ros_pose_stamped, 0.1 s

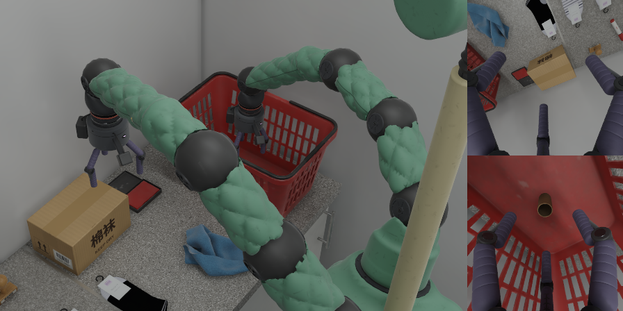R 615 -428 124, 1 0 -100, 9 100 0, 79. L 609 110 448, 0 0 -100, 0 100 0, 102. Camera -218 888 1517, 41 -61 -67, -82 -58 3
right_pose: {position: {x: 0.6149, y: -0.4284, z: 0.1243}, orientation: {x: 0.044, y: 0.999, z: 0.001, w: 0.003}}
right_gripper: {position: 0.0786}
left_pose: {position: {x: 0.6086, y: 0.1096, z: 0.4479}, orientation: {x: 0.000, y: -1.000, z: -0.001, w: 0.001}}
left_gripper: {position: 0.1020}

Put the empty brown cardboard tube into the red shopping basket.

right_pose: {position: {x: 0.6144, y: -0.4283, z: 0.1938}, orientation: {x: 0.044, y: 0.999, z: 0.002, w: -0.002}}
right_gripper: {position: 0.0821}
left_pose: {position: {x: 0.6088, y: 0.1095, z: 0.4479}, orientation: {x: 0.000, y: -1.000, z: 0.000, w: 0.000}}
